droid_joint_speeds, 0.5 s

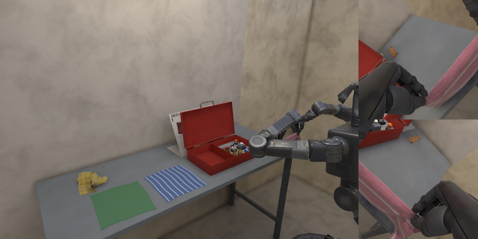R joints 98 44 -71 133 67 -93 70, 414 -102 126, 0 0 -100, 97 26 0, 0, tips 14 41 124, 22 52 126, 3 51 125, -13 47 122, -27 49 109. L joints 88 38 -62 133 63 -102 70, 413 92 125, 0 0 -100, -97 24 0, 0, tips 14 -41 125, 24 -50 126, 6 -51 125, -10 -43 56, -22 -42 51. Torso joints 206. Base. Camera -444 1388 782, 79 -50 -34, -54 -84 -1

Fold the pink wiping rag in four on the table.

[-0.01, 0.00, -0.01, -0.03, -0.01, 0.02, -0.02, 1.00, 0.000, 0.000, 0.000, 0.000, 0.000, 0.000, 0.000, 0.000, 0.000, 0.000, 0.000, 0.000, 0.000, 0.000, 0.000, -0.01, 0.00, -0.01, -0.04, 0.00, 0.02, -0.03, 1.00, 0.000, 0.000, 0.000, 0.000, 0.000, 0.000, 0.000, 0.000, 0.000, 0.000, 0.000, 0.000, 0.000, 0.000, 0.000, 0.000, -0.127, -0.003, 0.000]
